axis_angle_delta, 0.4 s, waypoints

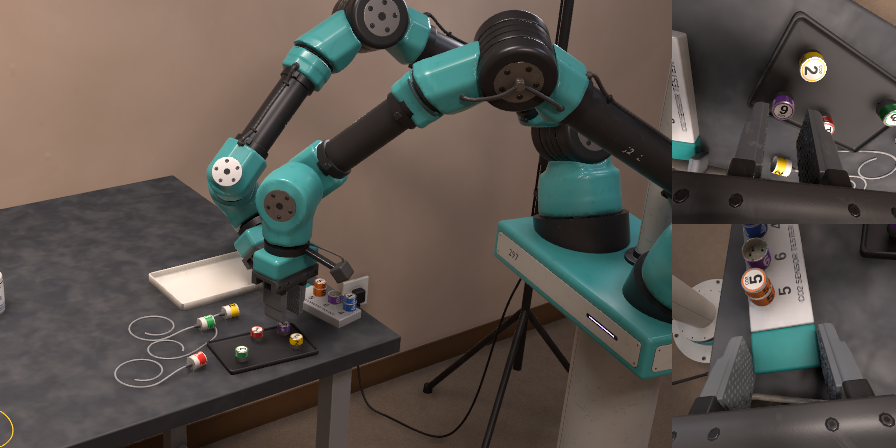R 626 -120 24, -31 70 -65, 91 41 0, 54. L 689 19 55, 1 -1 -100, 90 44 0, 27. Camera 1223 1405 875, -37 -83 -41, -92 38 5

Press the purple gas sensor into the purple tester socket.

right gripper: 4.4
left position: 0.0 -0.1 -2.2; rotation: 0.01 -0.06 1.00 0.5; gripper: 0.0
